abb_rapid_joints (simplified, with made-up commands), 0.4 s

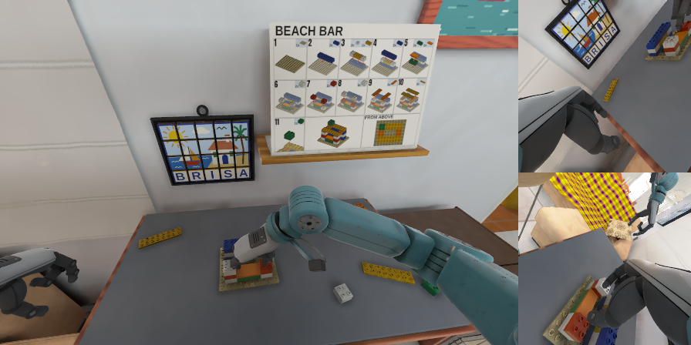R joints 55 40 -54 124 64 -71 -20, 423 -78 102, 21 -2 -98, 11 99 0, 33, tips 15 13 124, 16 80 126, 7 43 72. L joints 95 84 -91 129 71 -52 27, 440 301 153, 0 -1 -100, -91 42 -1, 26, tips 15 -18 124, 15 -75 125, 7 -44 74. Torso joints 274. Base. Head -16 34. Camera 167 -24 547, 80 -23 -56, -28 -96 0
T_ROB_R: MoveAbsJ [54.6,40.1,-54.2,123.7,63.6,-71.2,-19.6], v10, fine, tool0;
T_ROB_R: g_MoveTo 33.0;
T_ROB_R: Set_thumb [15.2,13.4,124.2];
T_ROB_R: Set_index [15.9,80.0,125.6];
T_ROB_R: Set_middle [6.6,43.0,72.4];
T_ROB_L: MoveAbsJ [94.8,83.9,-91.1,129.3,70.8,-51.9,26.8], v10, fine, tool0;
T_ROB_L: g_MoveTo 25.9;
T_ROB_L: Set_thumb [14.6,-18.4,123.9];
T_ROB_L: Set_index [14.8,-75.0,125.1];
T_ROB_L: Set_middle [6.5,-43.7,74.1];
Set_torso [273.7];
Set_base [0.0,0.0,0.0];
Set_head [-16.0,33.9];

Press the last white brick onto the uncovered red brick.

T_ROB_R: MoveAbsJ [44.9,62.1,-46.9,127.3,84.9,-64.1,-38.6], v300, fine, tool0;
T_ROB_R: g_MoveTo 33.7;
T_ROB_R: Set_thumb [15.0,12.7,124.2];
T_ROB_R: Set_index [14.9,80.0,125.6];
T_ROB_R: Set_middle [5.8,43.2,73.7];
T_ROB_L: g_MoveTo 26.2;
T_ROB_L: Set_thumb [14.8,-17.8,124.0];
T_ROB_L: Set_index [14.8,-74.8,125.1];
T_ROB_L: Set_middle [6.5,-43.8,73.7];
Set_base [-0.1,-0.1,0.0];
Set_head [-15.9,33.9];
